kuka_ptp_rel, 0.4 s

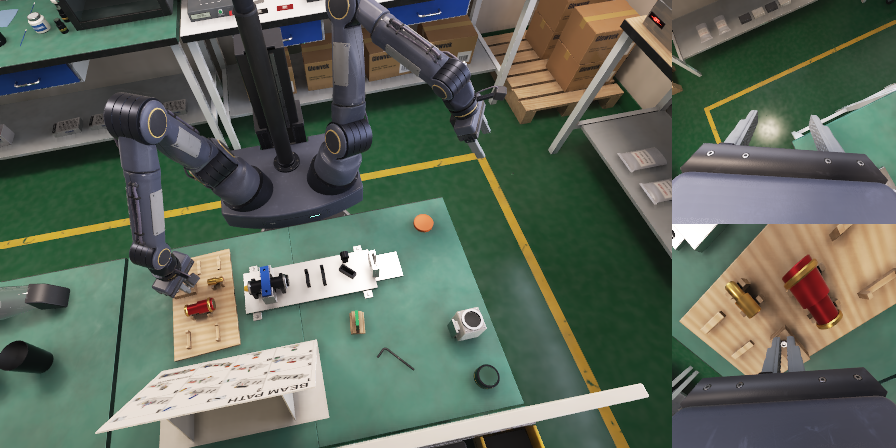R joints -25 25 -55 120 4 36 -88, 356 -334 43, 0 0 -100, 87 -50 0, 8. L joints 24 -28 -17 117 -45 50 31, 204 539 255, 21 50 -84, 87 -50 -8, 74. Torso joints 498. Base. Camera 820 74 1049, -50 4 -87, 18 98 -6

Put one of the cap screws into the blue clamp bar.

R: PTP_REL {A1 -0.32, A2 -0.15, A3 -0.19, A4 -0.15, A5 -0.17, A6 0.34, A7 0.22}
R: GRIP(0.0)
